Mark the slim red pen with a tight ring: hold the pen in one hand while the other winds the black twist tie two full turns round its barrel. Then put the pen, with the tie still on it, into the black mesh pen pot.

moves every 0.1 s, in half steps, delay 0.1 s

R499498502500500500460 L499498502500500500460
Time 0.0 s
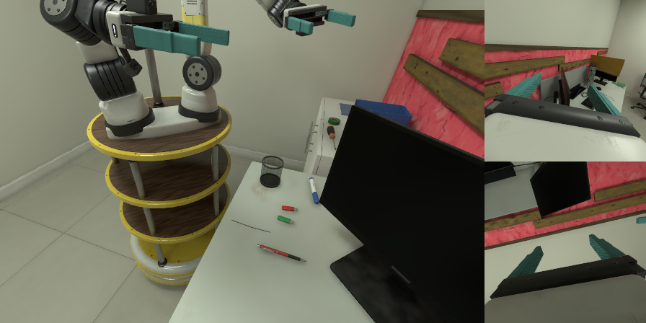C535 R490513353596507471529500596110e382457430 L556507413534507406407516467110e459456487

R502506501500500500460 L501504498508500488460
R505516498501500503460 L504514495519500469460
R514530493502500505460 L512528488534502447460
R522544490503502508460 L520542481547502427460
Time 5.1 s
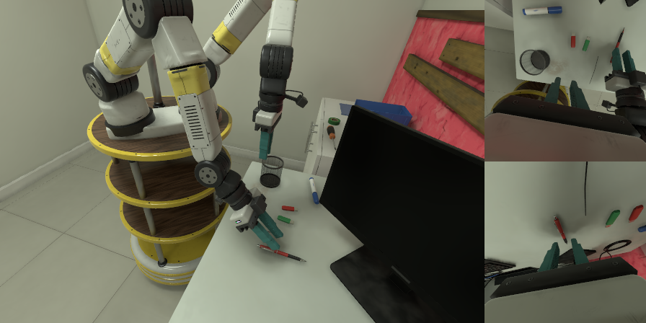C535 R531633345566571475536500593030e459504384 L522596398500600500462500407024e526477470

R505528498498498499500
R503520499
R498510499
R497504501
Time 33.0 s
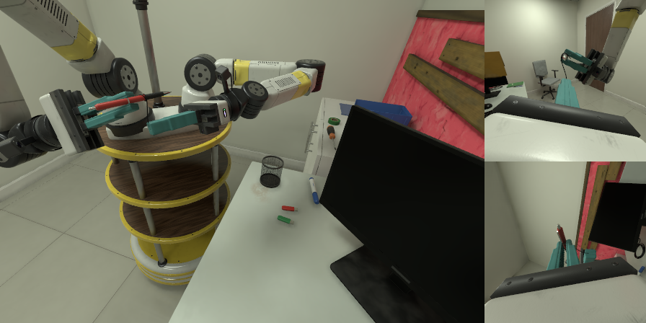C535 R454536347593462499535586462009e379480377 L457551349426500432435529570000e562550464

R507502490495500496500e491518481 L498500504524502520500
R511506481493502492500e483530470 L497498501538502533500
R514512475491502491500e480542462 L497498501548502544500
R515518474489500490500e481550456 L499500502554500550500
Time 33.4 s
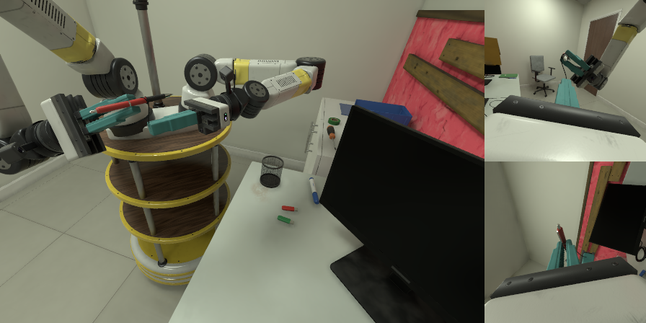C535 R455537344591459500538583459009e378483373 L457551349426500433433506574000e562547464

R512522475487500490500e479558455 L499500502558500551500
R512526479487502490500e479562455 L498498504559500552500
R511528485489502490500e477564459 L498498504559500554500
R509530491489500490500e478566461 L498498504559500554500
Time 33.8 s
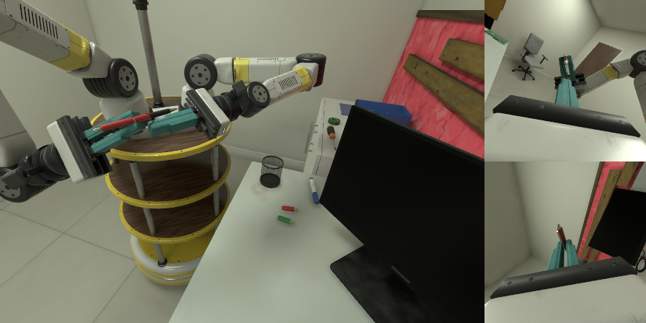C535 R458542338587452504544576451009e373496364 L457551349426501433442449564000e562544464

R507532494487500490500e487566463 L497498501558500551500
R504532497487500490500e487566465 L497498501558500551500
R501532503489500490500e483566470 L499498502559498554500
R498532508489498490500e488564474 L499500502559498554500
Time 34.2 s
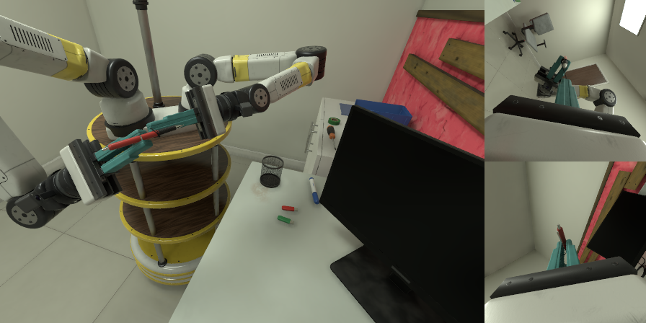C535 R460549336583445509550567445009e369510356 L457551349426500433473408530000e561538463

R497530512489496490500e486564478 L499500502557498553500
R491526514487496490500e482564483 L499498502557496553500
R487524518487496490500e484558486 L499498502559496554500
R485522522487496490500e483554490 L499498502557496553500
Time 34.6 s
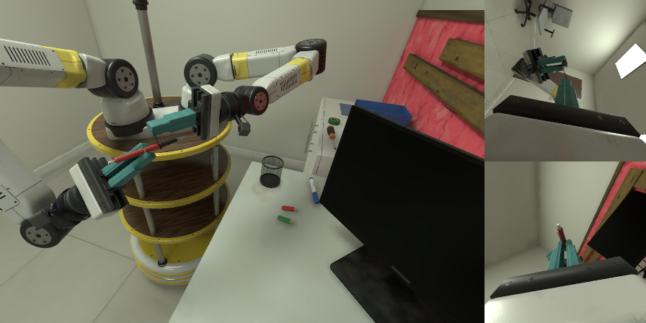C535 R460556338578439515556557440009e365524351 L457551349427500432514402485000e560534463

R484516521488496488500e478552494 L499500502556496555500
R482510520490496489500e479546497 L499500502555496557500
R481504522487494490500e483536499 L499498502555496557500
R481498522487494490500e487532500 L499498502555496557500
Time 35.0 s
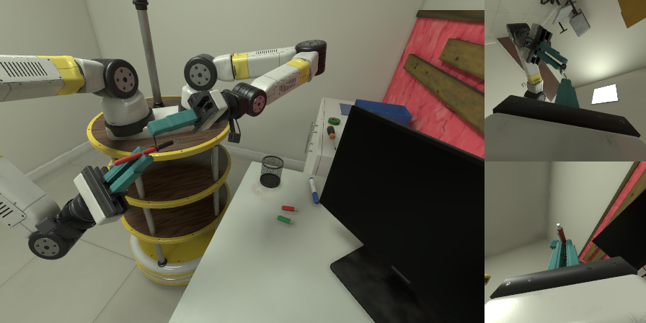C535 R456560342572434523562547437009e360534350 L458551348429500429552433448000e560535464

R482496520488494488500e489528499 L499498502555494557500
R483490517488496488500e489526499 L499498502553496556500
R484486515488496488500e488524501 L499498502552498558500e505532498
R489484515490498489500e490520502 L499498502552498558500e505538498
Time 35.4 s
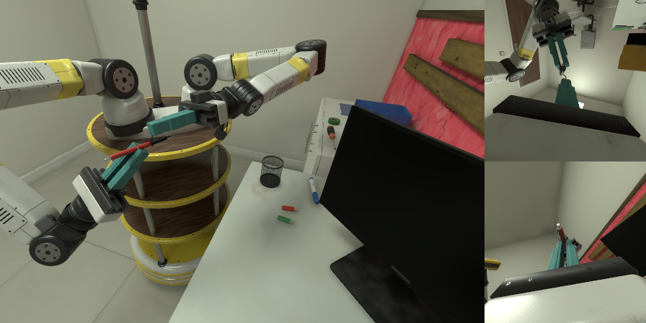C535 R452559346565431532569535436009e356540350 L458551348432500427573489432000e561536464

R490482513490500489500e490520502 L499500502552500558500
R491482509490500489500e493520501 L499498502551500557500
R495484506490500489500e496520500 L499498502547500551500
R497486505493500490500e496522500 L498500504537500539500
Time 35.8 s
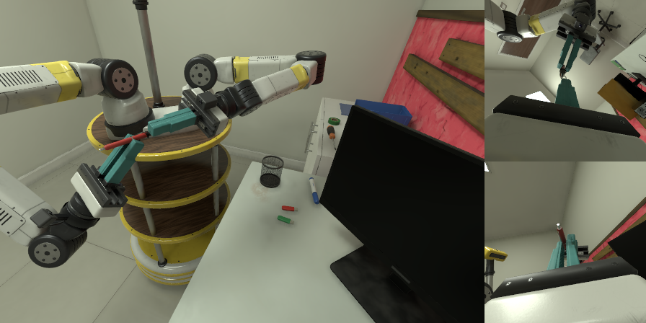C535 R450556348558429538572523434009e354544351 L458551348433499426565548441000e562543464

R498490504494500493500e495520502 L499498502523500526500
Re497512501 L499498502511500514500
R499498502
hold
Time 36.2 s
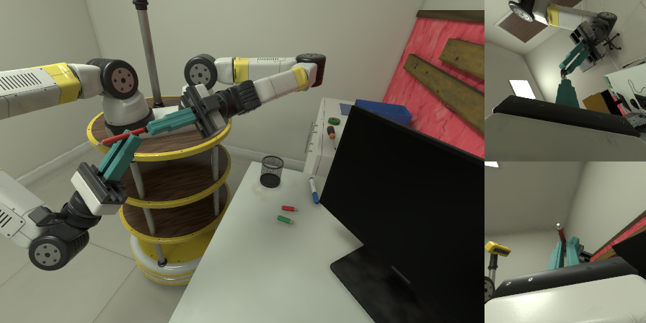C535 R450554348555427542573517433009e352547351 L458551348433500426551572453000e562545464

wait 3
R501498503
hold
R501498503
hold
hold
R498498504
R497498505
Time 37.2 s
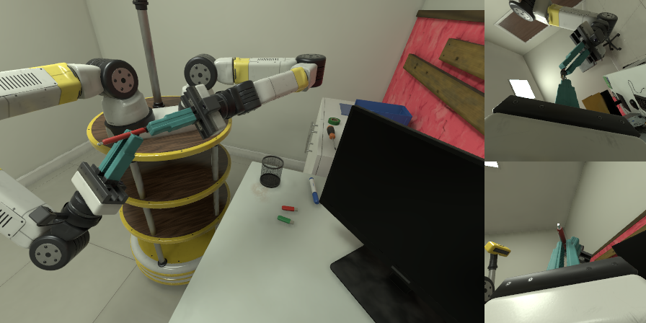C535 R450554349555427541573517433009e352547351 L458551348433499426551572453000e562545464

R495496506
hold
R497498505
hold
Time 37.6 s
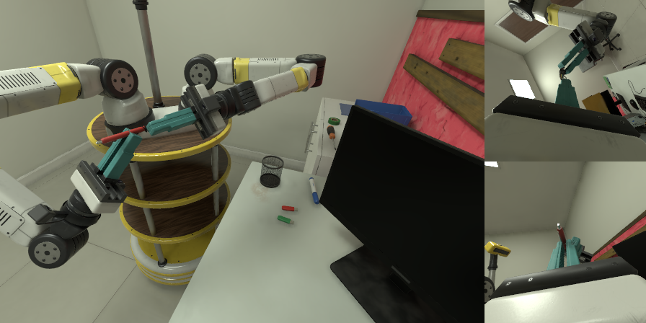C535 R449554349555427541573517433009e352547352 L458551348433499426551572453000e562545464

hold
hold
L499498502500500500536
hold
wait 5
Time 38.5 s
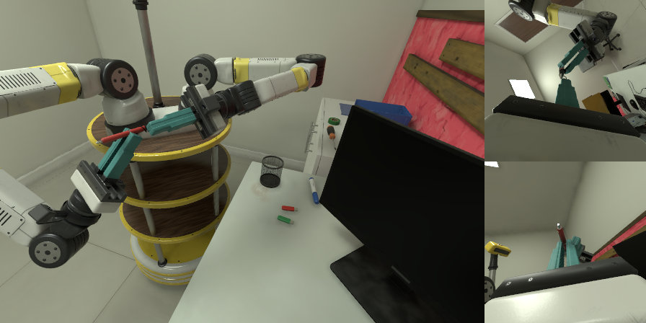C535 R449554349555427541573517433009e352547352 L458551348433500426551572453000e562545464

hold
hold
hold
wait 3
R498500499501500503500
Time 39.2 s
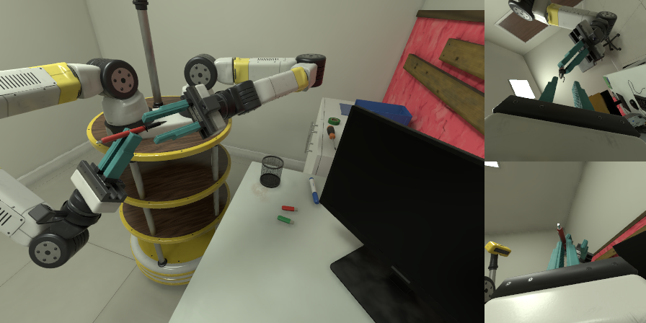C535 R449554349555427541573517433009e352547352 L458551348433500426551572453036e562545464

R498500495504500506500
R496502489509500509500
R495504487512500512500
R497502483511500514500
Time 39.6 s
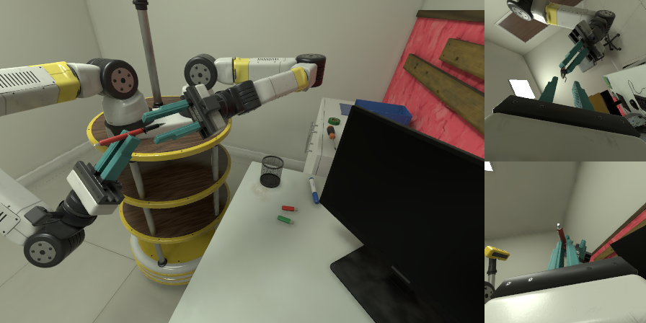C535 R449554347558428538572524435009e351545352 L458551348433500426551572453036e562545464

R501498485511500514500
R507492486512500512500
R510488489512500512500
R511486490510500511500
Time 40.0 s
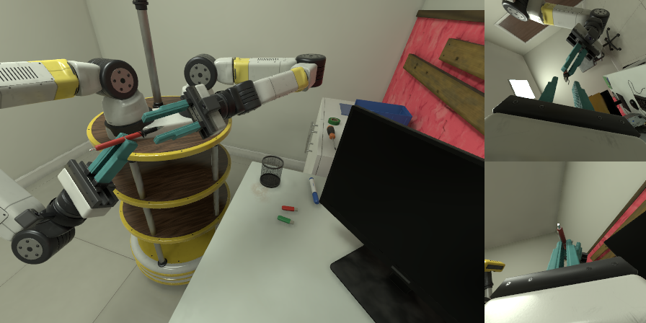C535 R449554343566431532569537437009e349541354 L458551348433500426551572453036e562545464

R511488492509500509500
R509490495506500505500
R505492498503502504500
hold
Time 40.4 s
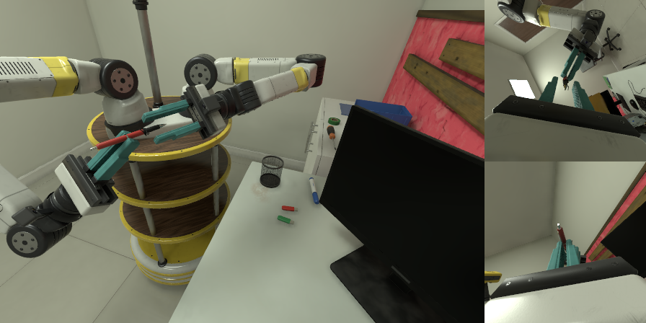C535 R452551342570434528566545440009e349536355 L458551348433500426551572453036e562545464

hold
L499500502500500500464
hold
L501498503
hold
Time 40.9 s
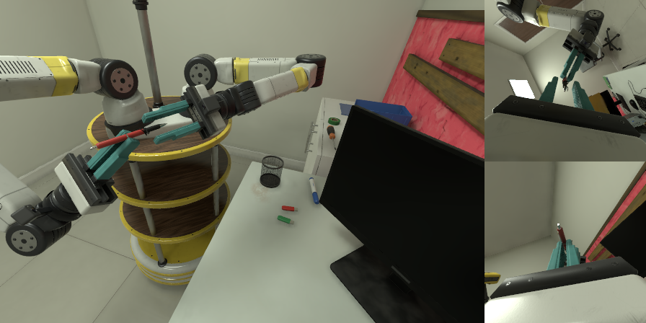C535 R452551341570434527566545440009e349535355 L458551348433500426551572453026e562545464

hold
R499500502500498500500
hold
hold
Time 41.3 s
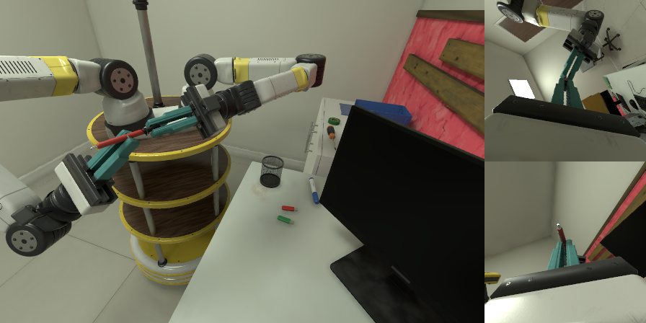C535 R452551341570434527566545440009e349535355 L458551348433500426551572453008e562545464

R498498504500500500524
hold
hold
hold
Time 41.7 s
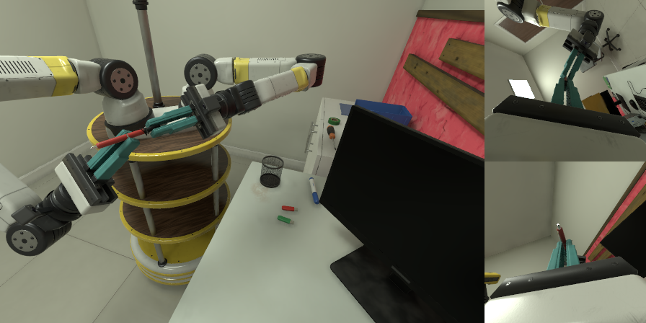C535 R452551341570434527566545440009e349535355 L458551348433500426551572453008e562545464

hold
hold
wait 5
R496502500
R490508498
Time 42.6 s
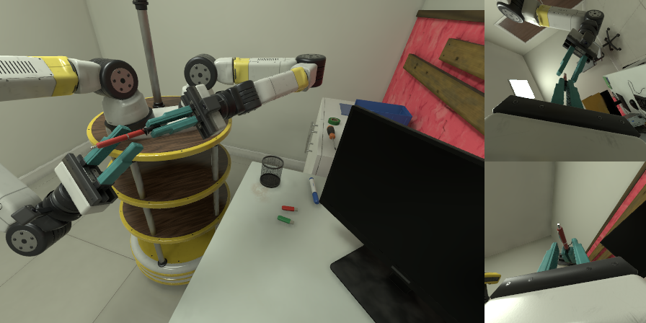C535 R452551341570434527566545440033e349535355 L458551348433500426551572453008e562545464

R482516496 L501498507499500497500
R473524492 L509498513496500494500
R466528488 L519500525490500489500
R465530490 L530500536483500483500
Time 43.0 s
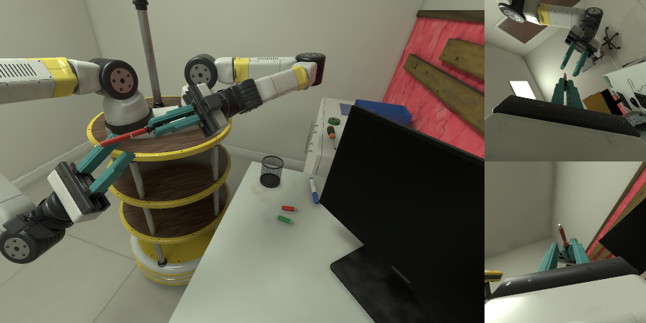C535 R447556339570434527566545440033e347538355 L459551350433500426554569451008e562545466

R473526492 L537500544481500480500
R480516495 L540500547482502478500
R490508498 L541504545487504476500
R496502500 L540508541493508472500
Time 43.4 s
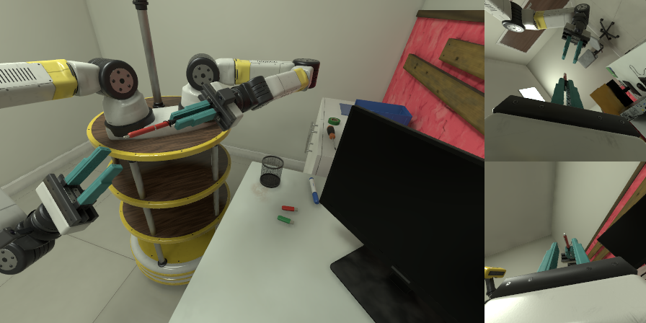C535 R441561337570434527566545440033e345542356 L468551359432501426563553443008e563552481

L539514538498510471500
L540518537505512469500
L540520537508514468500
L541520535509514467500
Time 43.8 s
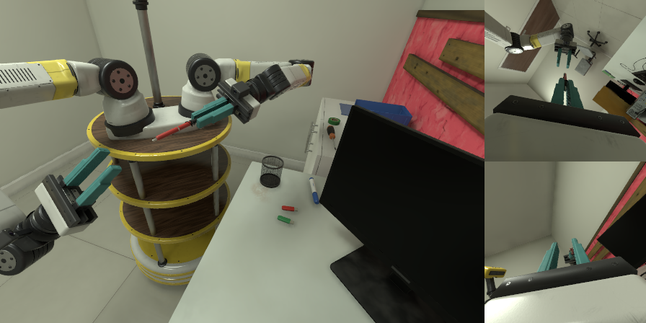C535 R441561337570434527566545440033e345542356 L477555368429518432569538438008e561554493

L541520535509512467500
L541520535508512468500
L540520537508514468500e496472509
L542520537509514467500e495468506
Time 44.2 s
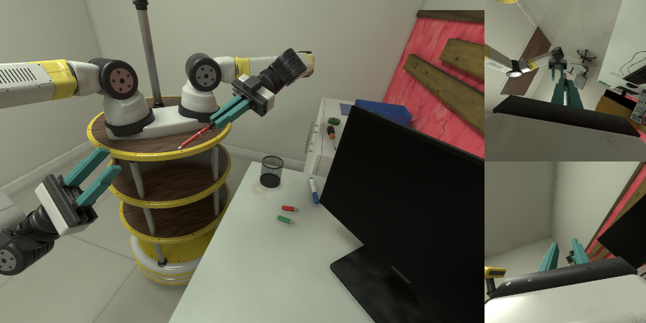C535 R441561337570434527566545440033e345542356 L487560375430539441570524433008e560548499

L543520536509512467500
L543520536510512469500
L546520544510512469500
L552522553508512468500e487468523
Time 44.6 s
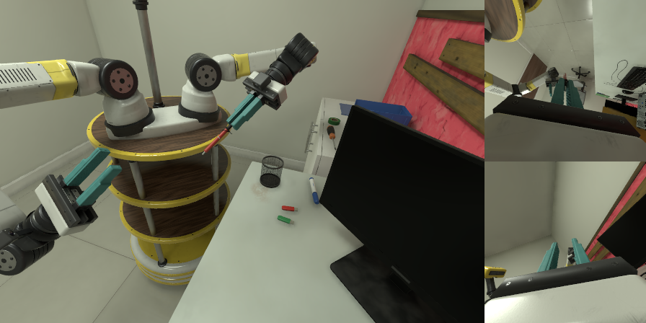C535 R441561337570434527566545440033e345542356 L497564383436559451568512427008e558540501

L559522563508512468500e485478533
L563522574508512468500e481480540
L565522579508512468500e478480547
L566522580508512468500e476482546
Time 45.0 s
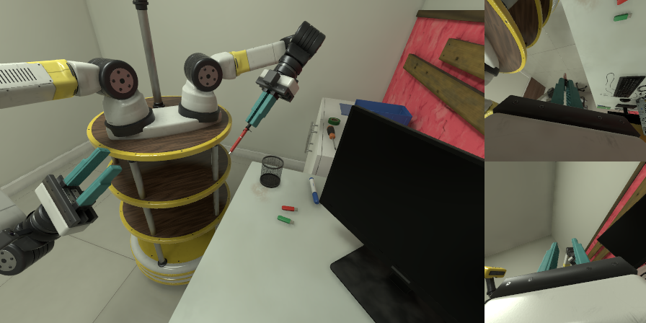C535 R441561337570434527566545440033e345542356 L510569398449576460562500422008e554535510

L568524581510512469500e474484545
L568522581510512469500e473486545
L568522581509512471500e472488546
L566522580507512470500e470492546
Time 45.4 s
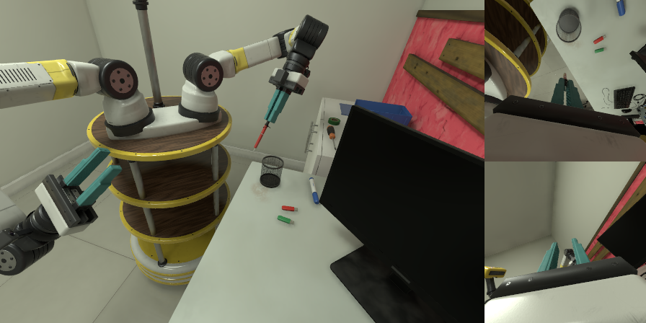C535 R441561337570434527566545440033e345542356 L526574416465588469554492416008e548532522

L558530569506512472500e475500539
L545540554506508478500e482510529
L530542534504504486500
L513534515
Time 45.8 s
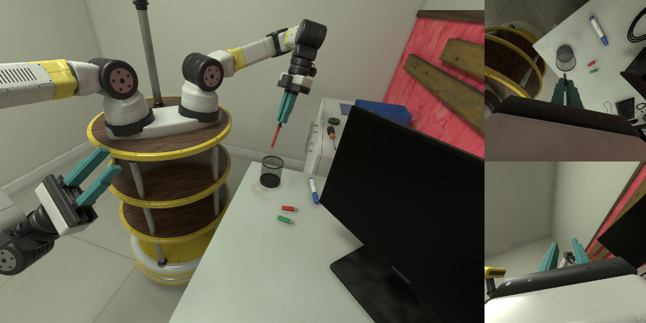C535 R441561337570434527566545440033e345542356 L538582429479595475546487412008e542533532

L502522505
L499508502501500498500
hold
hold
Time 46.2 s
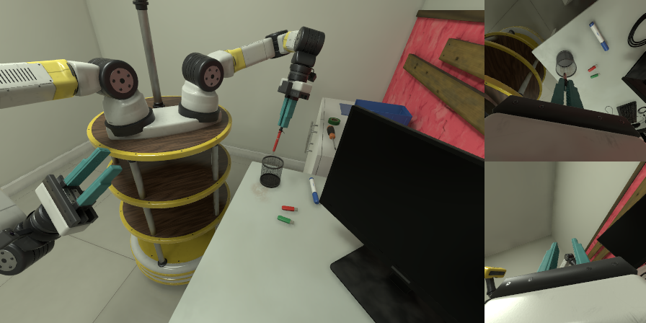C535 R441561337570434527566545440033e345542356 L539586431481595476545487412008e541534533

hold
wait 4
L497510501
L495524497
R497500501 L494542495e509528495
